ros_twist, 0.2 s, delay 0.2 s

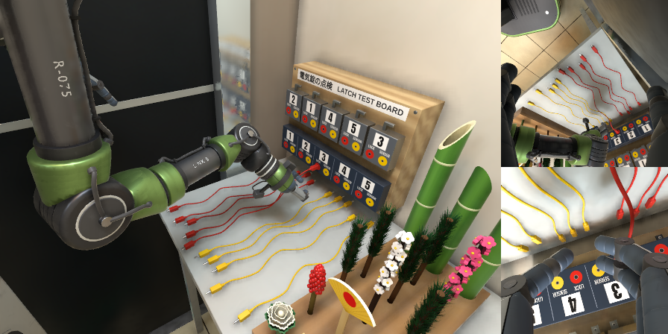R 327 -575 883, 44 -61 -66, 89 40 22, 21, tips 0 -20 146, 12 19 146, -12 19 147. L 308 -90 1114, 8 -21 -97, 96 -26 14, 126, tips 0 75 145, 12 -74 147, -12 -74 147. Base. Camera -282 -404 1370, 83 -4 -56, -5 -100 0

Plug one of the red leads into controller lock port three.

right_twist: {linear: {x: 0.069, y: -0.091, z: -0.084}, angular: {x: 0.00, y: 0.00, z: 0.00}}
right_gripper: {position: 0.021}
right_thumb: {thumb_x: 0.000, thumb_y: 0.000, thumb_z: 0.000}
right_index: {index_x: 0.000, index_y: 0.000, index_z: 0.000}
right_middle: {middle_x: 0.000, middle_y: 0.000, middle_z: 0.000}
left_twist: {linear: {x: 0.000, y: 0.000, z: 0.000}, angular: {x: 0.00, y: 0.00, z: 0.00}}
left_gripper: {position: 0.126}
left_thumb: {thumb_x: 0.000, thumb_y: 0.000, thumb_z: 0.000}
left_index: {index_x: 0.000, index_y: 0.000, index_z: 0.000}
left_middle: {middle_x: 0.000, middle_y: 0.000, middle_z: 0.000}
cmd_vel: {linear: {x: 0.000, y: 0.000}, angular: {z: 0.00}}
